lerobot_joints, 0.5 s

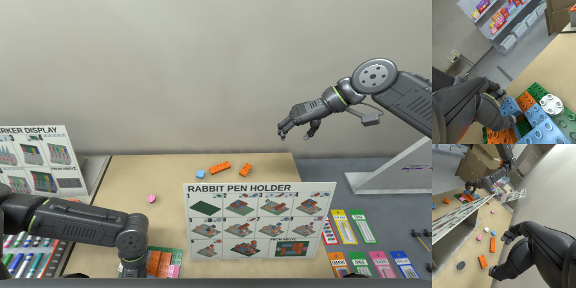R joints 70 66 -64 108 112 -74 -48, 449 -222 332, 0 0 -100, 7 100 0, 51, tips 13 8 105, 20 71 105, 6 71 105, -8 34 55, -18 33 50. L joints 60 56 -125 129 73 -69 -108, 129 230 51, 0 2 -100, 100 -10 -1, 30, tips 13 -19 104, 20 -61 105, 6 -61 105, -9 -36 47, -19 -35 42. Torso joints 819. Base. Head 0 52. Camera 128 0 703, 62 0 -78, 0 -100 0
{"right_j1.pos": 70.3, "right_j2.pos": 66.3, "right_j3.pos": -63.8, "right_j4.pos": 108.3, "right_j5.pos": 111.9, "right_j6.pos": -74.2, "right_j7.pos": -47.5, "right_grip.pos": 64, "right_thumb_x.pos": 12.8, "right_thumb_y.pos": 7.5, "right_thumb_z.pos": 104.6, "right_index_x.pos": 19.6, "right_index_y.pos": 71.2, "right_index_z.pos": 105.1, "right_middle_x.pos": 5.5, "right_middle_y.pos": 71.5, "right_middle_z.pos": 105.3, "right_ring_x.pos": -8.4, "right_ring_y.pos": 33.6, "right_ring_z.pos": 55.4, "right_little_x.pos": -18.1, "right_little_y.pos": 32.6, "right_little_z.pos": 49.9, "left_j1.pos": 59.9, "left_j2.pos": 55.7, "left_j3.pos": -125.2, "left_j4.pos": 128.6, "left_j5.pos": 72.7, "left_j6.pos": -68.7, "left_j7.pos": -108.2, "left_grip.pos": 37, "left_thumb_x.pos": 13.5, "left_thumb_y.pos": -18.5, "left_thumb_z.pos": 104.4, "left_index_x.pos": 20.3, "left_index_y.pos": -61.3, "left_index_z.pos": 105.4, "left_middle_x.pos": 5.7, "left_middle_y.pos": -61.1, "left_middle_z.pos": 105.1, "left_ring_x.pos": -8.7, "left_ring_y.pos": -35.8, "left_ring_z.pos": 47.3, "left_little_x.pos": -18.6, "left_little_y.pos": -34.7, "left_little_z.pos": 42.5, "t1.pos": 819.0, "forward.pos": 0.0, "left.pos": 0.0, "turn_left.pos": 0.0, "pan.pos": 0.0, "tilt.pos": 51.6}

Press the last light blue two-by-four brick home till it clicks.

{"right_j1.pos": 70.3, "right_j2.pos": 66.3, "right_j3.pos": -63.8, "right_j4.pos": 108.3, "right_j5.pos": 111.9, "right_j6.pos": -74.2, "right_j7.pos": -47.5, "right_grip.pos": 64, "right_thumb_x.pos": 13.0, "right_thumb_y.pos": 7.7, "right_thumb_z.pos": 104.6, "right_index_x.pos": 20.4, "right_index_y.pos": 71.8, "right_index_z.pos": 105.4, "right_middle_x.pos": 5.5, "right_middle_y.pos": 71.3, "right_middle_z.pos": 105.2, "right_ring_x.pos": -8.4, "right_ring_y.pos": 33.6, "right_ring_z.pos": 55.6, "right_little_x.pos": -17.5, "right_little_y.pos": 32.8, "right_little_z.pos": 49.1, "left_j1.pos": 62.5, "left_j2.pos": 57.6, "left_j3.pos": -123.9, "left_j4.pos": 132.6, "left_j5.pos": 73.4, "left_j6.pos": -70.6, "left_j7.pos": -106.6, "left_grip.pos": 59, "left_thumb_x.pos": 12.4, "left_thumb_y.pos": -8.1, "left_thumb_z.pos": 104.4, "left_index_x.pos": 20.3, "left_index_y.pos": -71.3, "left_index_z.pos": 105.4, "left_middle_x.pos": 5.7, "left_middle_y.pos": -71.2, "left_middle_z.pos": 105.1, "left_ring_x.pos": -8.7, "left_ring_y.pos": -33.8, "left_ring_z.pos": 52.5, "left_little_x.pos": -17.7, "left_little_y.pos": -33.3, "left_little_z.pos": 48.1, "t1.pos": 819.1, "forward.pos": 0.0, "left.pos": 0.0, "turn_left.pos": 0.0, "pan.pos": 0.2, "tilt.pos": 51.7}
